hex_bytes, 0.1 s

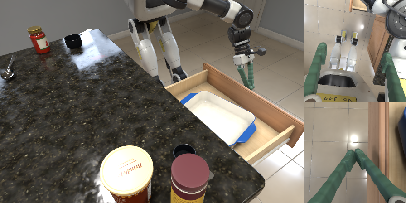R 419 626 772, 26 87 -42, -75 -10 -66, 0. L 153 115 999, 0 100 0, -85 0 -53, 124. Camera 1451, -4 67 74, 100 5 0

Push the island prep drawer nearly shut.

7E886A8007EA8127F5FFF8007FE8008008007FF000
